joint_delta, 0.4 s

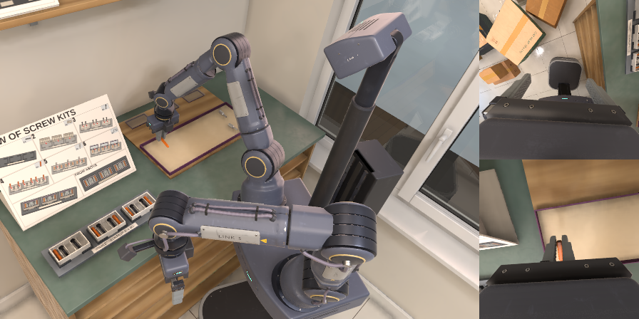R joints 48 19 -5 105 -25 33 35, 302 -562 91, 5 -16 -99, -93 -36 1, 10. L joints -25 19 0 89 -18 81 29, 429 117 318, 0 0 -100, 0 -100 0, 110. Torso joints 583. Base. Camera 535 535 1135, -33 -62 -71, -93 34 13

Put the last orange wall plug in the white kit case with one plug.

R306526456533337479784498 B500500500
